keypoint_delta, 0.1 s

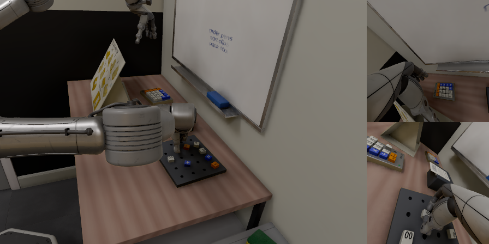R 21 589 790, 4 100 0, -1 0 100, 5, tips 17 35 122, 18 66 124, 7 47 74, -10 44 66. L -140 265 1131, 0 100 0, -38 0 -92, 104, tips 9 10 133, 25 -112 135, 6 -113 135, -11 -113 131. Base. Camera 1379, 4 51 86, 100 -8 0

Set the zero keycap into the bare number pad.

R499482500500499506500499496t500504499i501497498m500500499r500500499 L500500500500500500500500500 B500500500
